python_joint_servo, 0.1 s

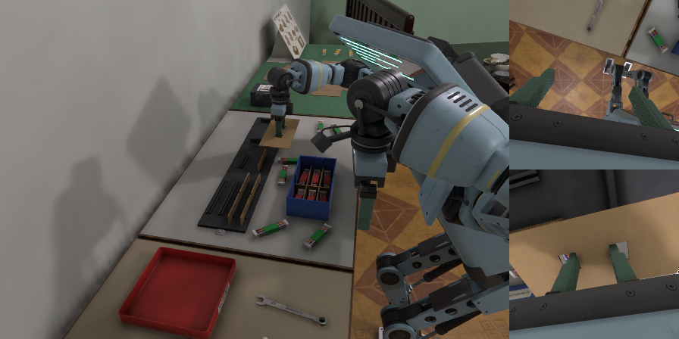R joints 121 54 -80 95 -91 98 45, 550 -334 96, 0 -1 -100, -8 -100 1, 43. L joints 44 122 26 120 137 -102 39, 314 357 330, 0 0 -100, 0 -100 0, 110. Torso joints 312. Base. Camera 392 938 781, 17 -82 -55, -98 -18 -4
right.servo_j([2.107, 0.947, -1.396, 1.654, -1.596, 1.718, 0.785])
right.gripper.move(0.043)
left.servo_j([0.766, 2.121, 0.453, 2.086, 2.383, -1.782, 0.687])
left.gripper.move(0.110)
torso.move(0.312)
base.move(0.000, 0.000, 0.000)

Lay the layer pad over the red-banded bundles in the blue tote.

right.servo_j([2.113, 0.914, -1.410, 1.791, -1.567, 1.712, 0.959])
right.gripper.move(0.033)
left.servo_j([0.766, 2.120, 0.452, 2.087, 2.382, -1.782, 0.687])
